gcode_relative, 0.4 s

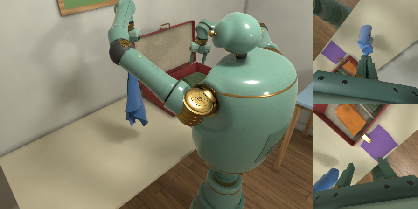R 462 -299 415, 10 7 -99, -59 -80 -11, 62. L 520 141 586, 0 1 -100, 85 53 1, 3. Base. Camera -373 741 1037, 63 -53 -57, -67 -74 -4

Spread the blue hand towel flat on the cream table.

T1 G91 G1 X1.4 Y3.7 Z-5.4 A1.8 B-0.5 C6.0 S62.3
T2 G91 G1 X-2.4 Y-1.4 Z0.6 A0.2 B0.4 C-10.3 S0.0
